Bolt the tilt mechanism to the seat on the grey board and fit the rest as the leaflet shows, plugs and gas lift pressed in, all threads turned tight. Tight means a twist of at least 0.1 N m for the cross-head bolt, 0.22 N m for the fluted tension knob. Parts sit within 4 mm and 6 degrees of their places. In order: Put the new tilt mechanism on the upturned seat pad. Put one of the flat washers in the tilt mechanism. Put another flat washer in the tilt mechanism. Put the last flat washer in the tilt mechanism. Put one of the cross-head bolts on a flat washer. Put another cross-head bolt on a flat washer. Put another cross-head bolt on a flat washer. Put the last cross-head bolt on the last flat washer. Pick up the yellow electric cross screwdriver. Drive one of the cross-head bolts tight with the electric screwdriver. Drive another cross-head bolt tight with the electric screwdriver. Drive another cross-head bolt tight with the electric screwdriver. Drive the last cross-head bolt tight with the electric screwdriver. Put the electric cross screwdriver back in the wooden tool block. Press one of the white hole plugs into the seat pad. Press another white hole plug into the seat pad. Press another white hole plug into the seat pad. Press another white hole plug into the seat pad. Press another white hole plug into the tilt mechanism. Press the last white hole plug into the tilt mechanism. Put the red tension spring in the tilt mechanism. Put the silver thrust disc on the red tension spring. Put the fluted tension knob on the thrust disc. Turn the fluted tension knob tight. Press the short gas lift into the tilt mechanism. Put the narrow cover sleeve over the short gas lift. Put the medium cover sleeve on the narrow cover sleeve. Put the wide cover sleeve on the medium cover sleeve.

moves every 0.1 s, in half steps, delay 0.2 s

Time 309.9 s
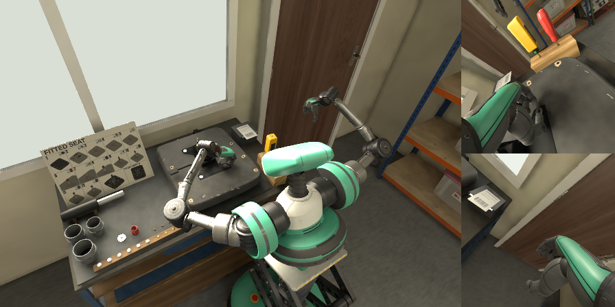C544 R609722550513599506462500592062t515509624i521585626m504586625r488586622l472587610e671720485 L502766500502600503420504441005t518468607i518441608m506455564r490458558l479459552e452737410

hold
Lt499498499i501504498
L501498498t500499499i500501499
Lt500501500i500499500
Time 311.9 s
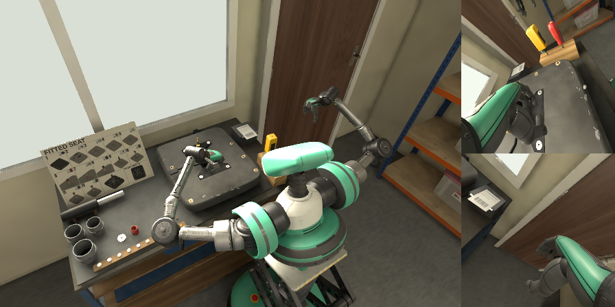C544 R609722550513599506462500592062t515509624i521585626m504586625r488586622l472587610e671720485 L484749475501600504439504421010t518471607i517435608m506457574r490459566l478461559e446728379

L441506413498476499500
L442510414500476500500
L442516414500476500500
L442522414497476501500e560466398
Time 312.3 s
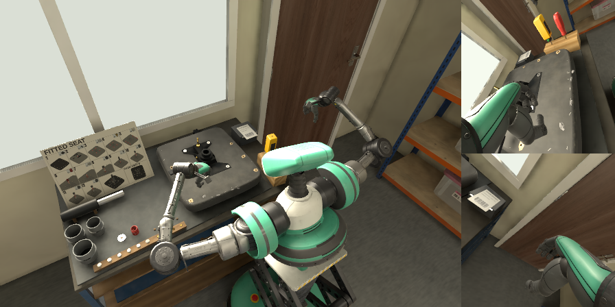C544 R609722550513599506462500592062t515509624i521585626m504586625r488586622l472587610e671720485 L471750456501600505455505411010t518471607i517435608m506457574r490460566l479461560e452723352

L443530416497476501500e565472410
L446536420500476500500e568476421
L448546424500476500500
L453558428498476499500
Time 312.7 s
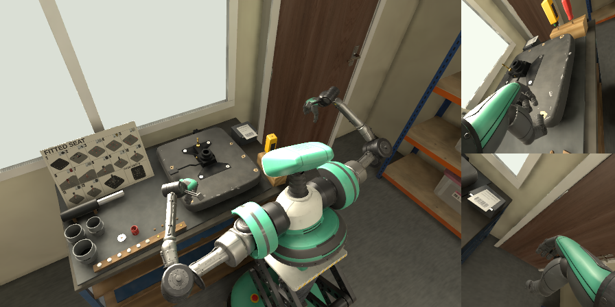C544 R609721550513599506462500592062t515509624i521585626m504586625r488586622l472587610e671720485 L459756438500600505472505404010t518471607i517435608m506457574r490460566l479461560e467716332

L458572440498478499500
L466578454499480502500
L481572472499486502500
L493554487
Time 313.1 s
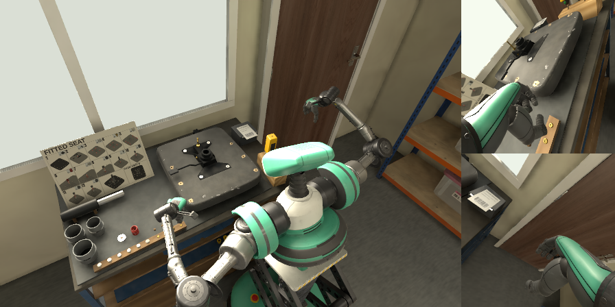C544 R609722550513599506462500592062t515509624i521585626m504586625r488586622l472587610e671720485 L450771425500600505488505401010t518471607i517435608m506457574r490460566l479461560e477712323

L498530495499498502500
hold
hold
hold
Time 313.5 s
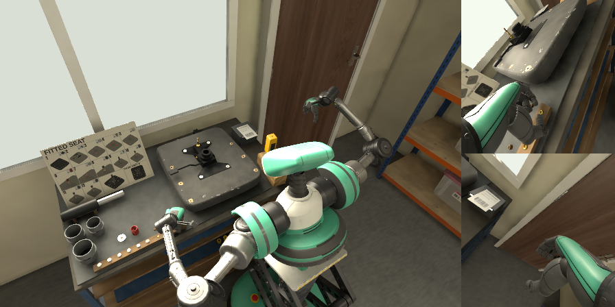C544 R609722550513599506462500592062t515509624i521585626m504586625r488586622l472587610e671720485 L449779423499600504491504400010t518471607i517435608m506457574r490460566l479461560e477711323

L500500500
L499502502
L499504502501500498500
L500508500
L500508500
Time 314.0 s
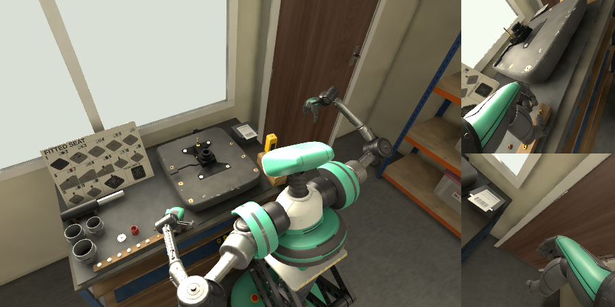C544 R609722550513599506462500592062t515509624i521585626m504586625r488586622l472587610e671720485 L449779424500600504491504400010t518471607i517435608m506457574r490460566l479461560e477711323

L500508500
L500508500
L500510500
L500508500
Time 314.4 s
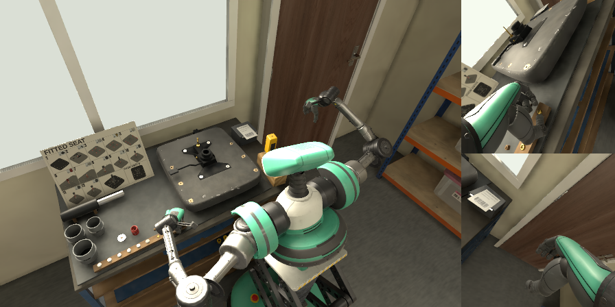C544 R609722550513599506462500592062t515509624i521585626m504586625r488586622l472587610e671720485 L449781424500600505491505400010t518471607i517435608m506457574r490460566l479461560e477712324

L500498500i500501499
hold
L500500500
hold
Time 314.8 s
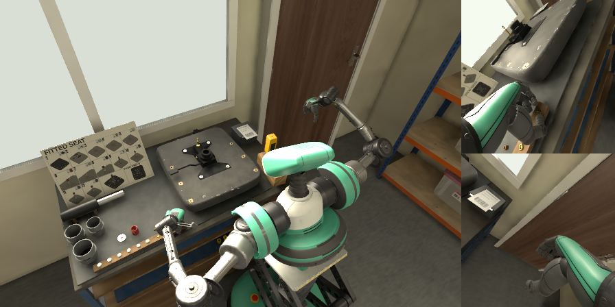C544 R609722550513599506462500592062t515509624i521585626m504586625r488586622l472587610e671720485 L449782424500600504491504400010t517471606i517435608m506457574r490460566l479461560e476712324

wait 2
Lt500498500i500502500
Lt500496500i500505500
Lt500496500
Lt500497500i500505500
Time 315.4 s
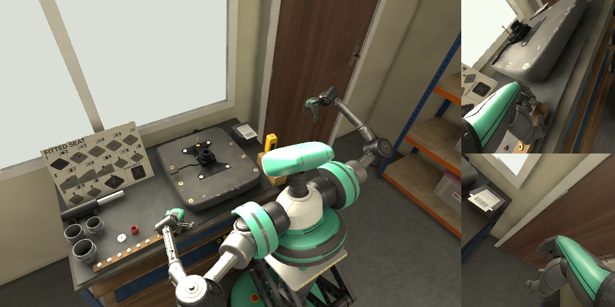C544 R609722550513599506462500592062t515509624i521585626m504586625r488586622l472587610e671720485 L449782424500600504491504400007t517469606i518437608m506457574r490460566l479461560e476712324

Lt500498500i501505500
Lt500498500i501505500
Lt500498500i501505500
Lt500497500i500505500
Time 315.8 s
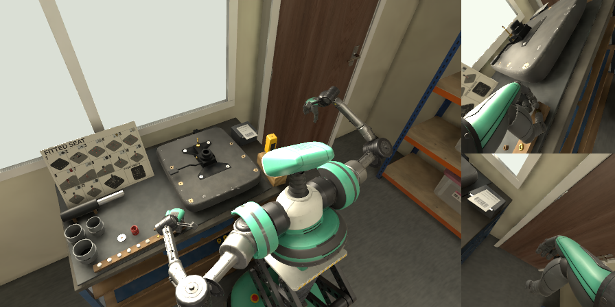C544 R609722550513599506462500592062t515509624i521585626m504586625r488586622l472587610e671720485 L449782424500600504491504400001t517465606i519443608m506456574r490460566l479461560e476712324

Lt500500499i500501499m500500499l500500499
Lm500500497r500500498l500500498
Lr500500497
Lt500498499i500502499m500500497l500500498
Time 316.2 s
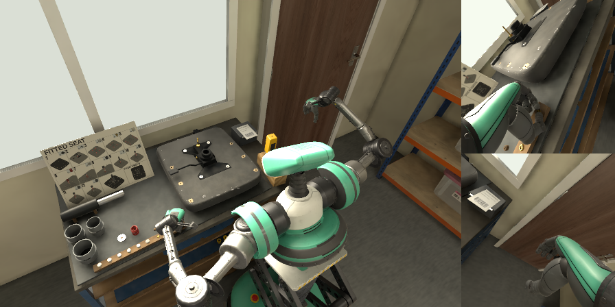C544 R609722550513599506462500592062t515509624i521585626m504586625r488586622l472587610e671720485 L449782424500600505491504400000t517466606i519444608m506456573r490460565l479461559e476712324

Lm500500498r500499498l500499498
L500500500m500500498
Lt501498499r500500499
hold
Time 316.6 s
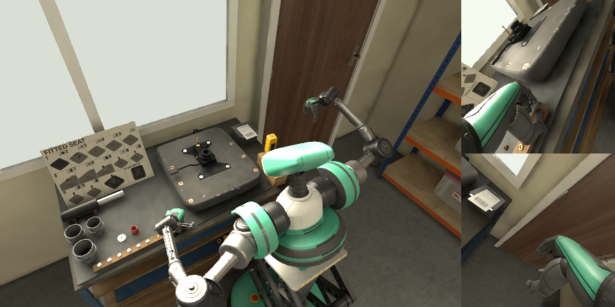C544 R609722550513599506462500592062t515509624i521585626m504586625r488586622l472587610e671720485 L449782424500600505491505400000t517466606i519444608m506456570r490459562l479460557e476712324

L500488500l500500499
L500472500
L501450503500498500500
L504434509
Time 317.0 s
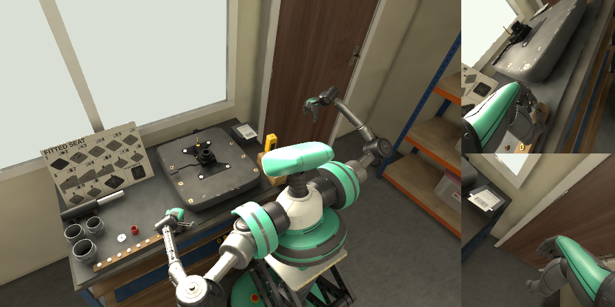C544 R609722550513599506462500592062t515509624i521585626m504586625r488586622l472587610e671720485 L449779424500600505491505400000t518466606i519444608m506456569r490459562l478460556e477711323

L507420524500494500500
L509412542500492500500
L513416560500490500500
L514426574500490500500
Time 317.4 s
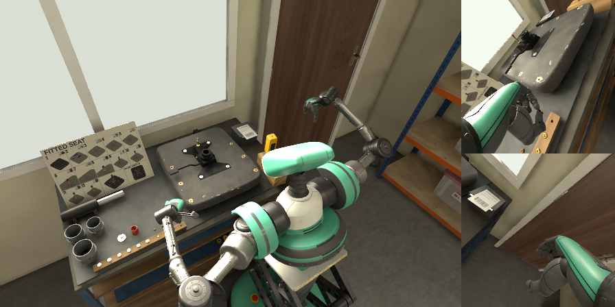C544 R610721550513599506462500592062t515509624i521585626m504586625r488586622l472587610e671720485 L450763429500600504495504400000t518466606i519444608m506456569r490459562l478460556e476710324

L517438582500490500500
L517446589500490500500
L519456595500490500500
L521462598501488498500
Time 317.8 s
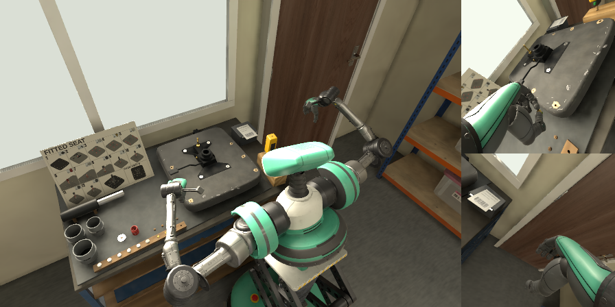C544 R609722550513599506462500592062t515509624i521585626m504586625r488586622l472587610e671720485 L454748446499600504502504400000t518466606i519444608m506456569r490459562l478460556e462714337

L523468599503488499500
L522474601502490501500e454548630
L522480601502490501500e470532634
L524484602501490503500e483522627
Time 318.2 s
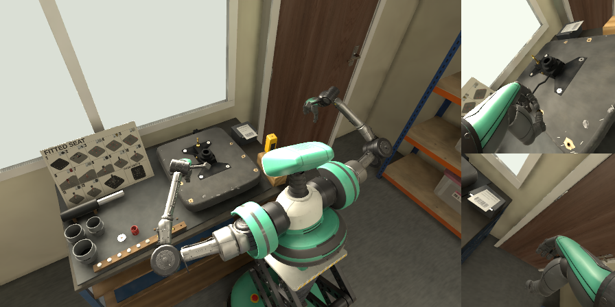C544 R609721550513599506462500592062t515509624i521585626m504586625r488586622l472587610e671720485 L458741467499600504511504401000t518466606i519444608m506456569r490459562l478460556e448726364

L523492604500490500500e494514622
L523494604500490500500
L523500604502490501500
L523502604501490503500
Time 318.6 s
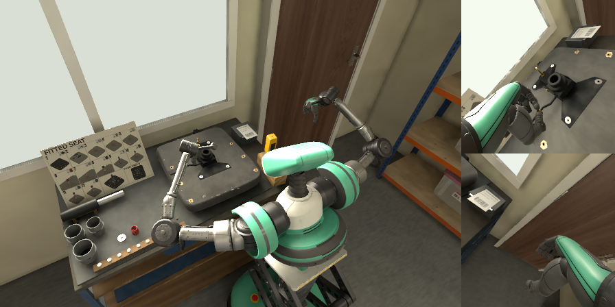C544 R609722550513599506462500592062t515509624i521585626m504586625r488586622l472587610e671720485 L463739490499600503519503402000t518466606i519444608m506456569r490459562l478460556e447730391

L523508604501490503500
L523514604502490501500
L522520601502490501500
L520526600502490501500
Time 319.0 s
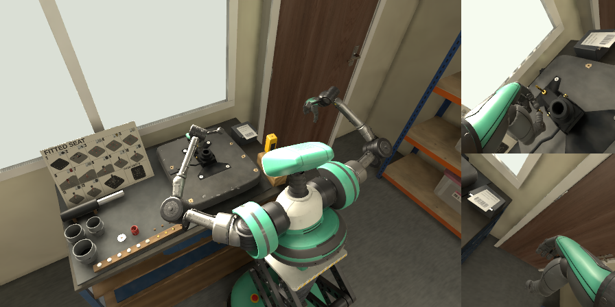C544 R609722550513599506462500592062t515509624i521585626m504586625r488586622l472587610e671720485 L468740512498600503526503404000t518466606i519444608m506456569r490459562l478460556e453729413

L520534597502490501500
L519544595502490501500e552494567
L517556585504492502500
L513566571504494502500
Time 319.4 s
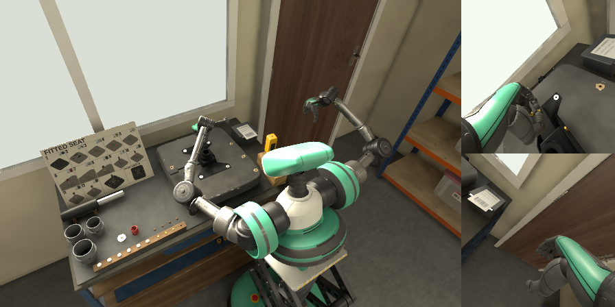C544 R609722550513599506462500592062t515509624i521585626m504586625r488586622l472587610e671720485 L472747533498600502534503406000t518466606i519444608m506456569r490459562l478460556e464728430

L506568547502496501500
L501556523
L499532506
L500510500502500501500
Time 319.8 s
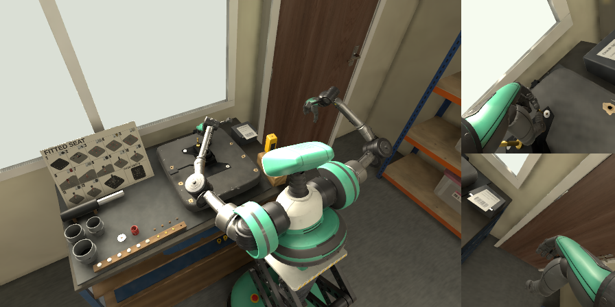C544 R609722550513599506462500592062t515509624i521585626m504586625r488586622l472587610e671720485 L475760544498600503537503407000t518466606i519444608m506456569r490459562l478460556e472731438

hold
L498500499
hold
Lt499498499i500503499
L498500499
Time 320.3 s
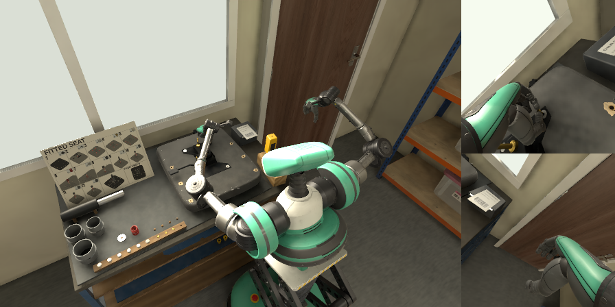C544 R610722550513599506462500592062t515509624i521585626m504586625r488586622l472587610e671720485 L474761545497600504537504407000t518466606i519444608m506456569r490459562l478460556e471732437

hold
hold
hold
L501500498
